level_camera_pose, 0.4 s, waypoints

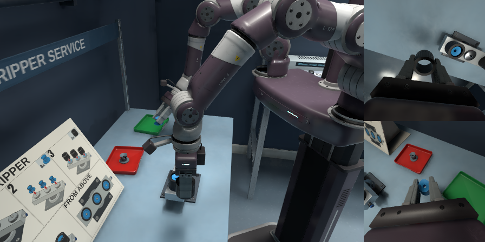R -100 517 942, -63 67 -39, -53 0 85, 25. L 11 467 490, 0 100 0, 2 0 100, 48. Base. Camera 638, 0 49 87, 100 0 0
R475629485437567461447500585025 L503617373500600500502500600048 B500500500

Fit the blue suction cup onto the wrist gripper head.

R483624462447567447430500571021 L503617373500600500502500600038
